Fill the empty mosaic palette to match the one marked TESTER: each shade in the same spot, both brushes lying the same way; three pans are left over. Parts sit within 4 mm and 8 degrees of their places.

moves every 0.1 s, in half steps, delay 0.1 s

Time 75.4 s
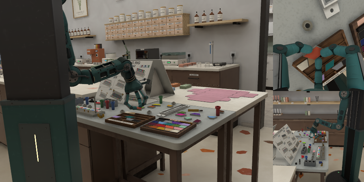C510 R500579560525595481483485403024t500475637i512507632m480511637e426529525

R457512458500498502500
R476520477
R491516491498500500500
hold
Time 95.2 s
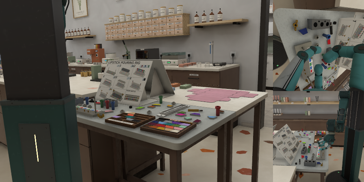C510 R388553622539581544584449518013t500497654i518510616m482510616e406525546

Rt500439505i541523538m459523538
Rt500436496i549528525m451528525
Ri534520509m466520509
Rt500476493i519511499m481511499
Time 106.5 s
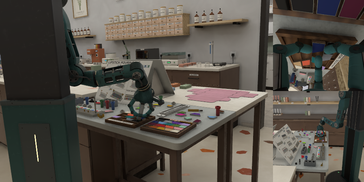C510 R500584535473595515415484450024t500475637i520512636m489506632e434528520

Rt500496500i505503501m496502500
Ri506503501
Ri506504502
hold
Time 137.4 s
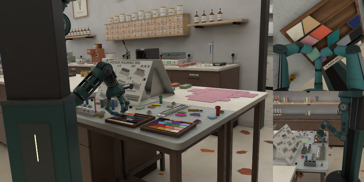C510 R479583552523595481481485403024t500476637i512507632m480511637e413560518

R498508500
hold
R498502502t500505497m506496496
R498502502t500502499m502499499
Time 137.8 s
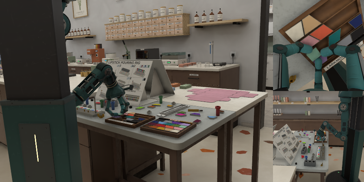C510 R479584552523595481481485403024t500476637i512507632m480511637e413560518

Rt500499500m499500500
Rt500498500i501501500m499501500
Rt500497500i502501500m498501500
Rt500497500i503502500m497502500
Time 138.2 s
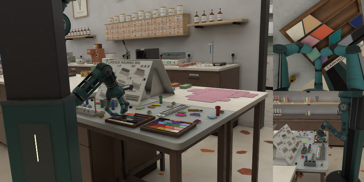C510 R478584552523595481481485403026t500475636i513508632m480512636e413560518

Rt500495500i504502500m495503500
Rt500495501m495503501
Rt500495501
Rm497502501
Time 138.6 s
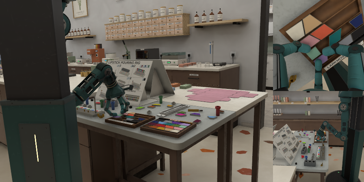C510 R478584552523595481481485403035t500470636i517510632m476514636e413560518

Rm497502501
hold
Rt500498502m498501502
hold
hold
hold
Rt500499501
hold
hold
hold
Rt500500501m499501501
hold
Rm499500501
hold
hold
Rt500500501m500500501
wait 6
R500502500
hold
R500500498
hold
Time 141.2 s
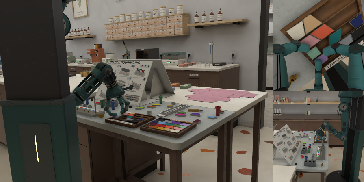C510 R478584552523595481481485403036t500470638i517510632m475514638e413560518

hold
hold
R501480508498500498500m500500499
R501456522498498498500t500498499i505503501m498501499
R500440553497494496500t500499499i507504503m499501499
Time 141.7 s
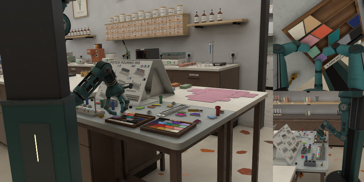C510 R478579554524595480481484403037t500469638i518510632m475515637e416560520

R496438581497488494500t500500499i507504503
R492458606495486495500i505503503
R489484617495484495500t500501500
R483496620495482493500t500501500
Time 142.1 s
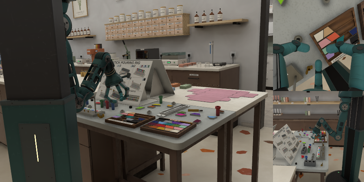C510 R477570575530593479490482402043t500469637i525515636m474515637e428559533

R477500617495482493500
R470500614497484492500
R464500611499484492500
R455502608499482492500
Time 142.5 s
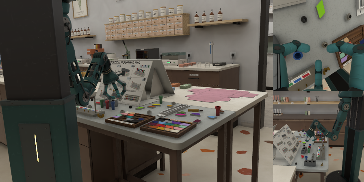C510 R471570600539590480501478402043t500470637i526515636m474515637e429555547

R447502603497482492500
R438500598497482490500
R431500595499482490500
R425504592501482492500
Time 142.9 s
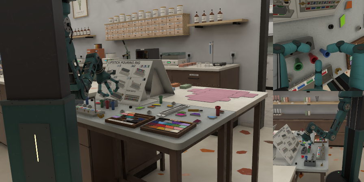C510 R458570622547586483512474404043t500470637i526515636m474515637e424551560

R420510589499482492500
R423534580499484494500
R433558569499486494500
R456564543501492496500
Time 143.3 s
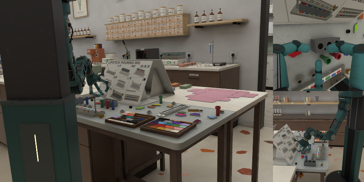C510 R442577640554583487521471407043t500470637i526515636m474515637e416546569

R479554521502496500500
R495534505
R500512500502498502500
hold
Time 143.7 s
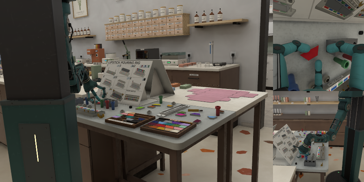C510 R439584643555583488523472407043t500470637i526515636m474515637e415546569

hold
R500506500500498500500
R500512500
R502514500
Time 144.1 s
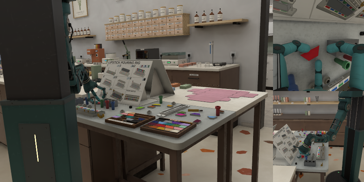C510 R439586643555583489524472407043t500470637i526515636m474515637e415546568

R502512500t500504500i498499500m503498500
Rt500506500i496498500m505497500
R500502500
Rt500504500i496498500m505497500
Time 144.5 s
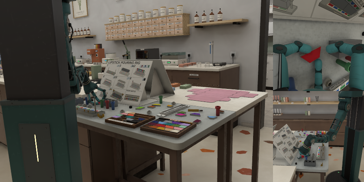C510 R439587643555583489524472407035t500475637i523513636m478513637e415546568

Rt500503500i496498500m504497500
Rt500498499i496498500m500500499
Rt500500498i498499499m504498497
Rt500503497i496498497m506496496
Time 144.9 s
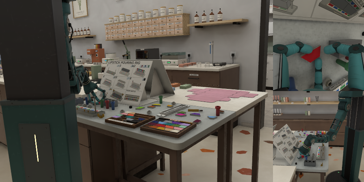C510 R439587643555583489524472407030t500475636i519511636m480512636e415546568

R500496500t500507497i494496495m509495495
R503478493i494497497
R510456484
R527436462500502500500
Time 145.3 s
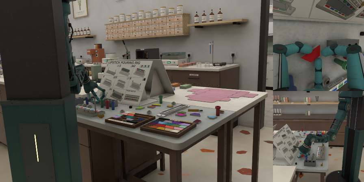C510 R440582642555583490524472407025t500475637i513507632m480512636e416547567

R543428435500504500500
R556448413500506500500
R564474401498508498500
R566490397498508498500
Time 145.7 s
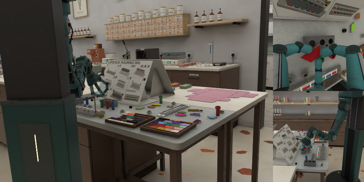C510 R451571624554583488521473406025t500475637i512507632m480511636e420552558

R566498397498508498500
R566502397498508498500
R566502399498506500500
R566500399498506500500
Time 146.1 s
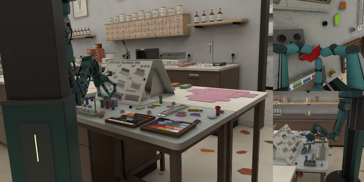C510 R465571602553583486517473405025t500475637i512507632m480511636e423557543

R566500397498508498500
R566500399498508498500
R566500399498508498500
R564500399500508500500
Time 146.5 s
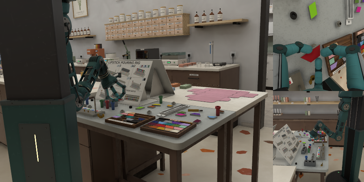C510 R480571580553583482511472405025t500475637i512507632m480511636e424560530

R564500399500506500500
R566500399498506498500
R564502399498508498500
R559518408
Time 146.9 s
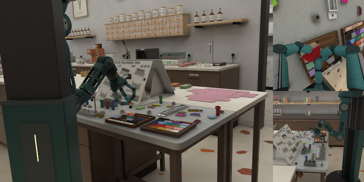C510 R492571561552583480508473404025t500475637i512507632m480511636e423560525

R551534422498506500500
R534546446
R518544471500502498500
R506528489
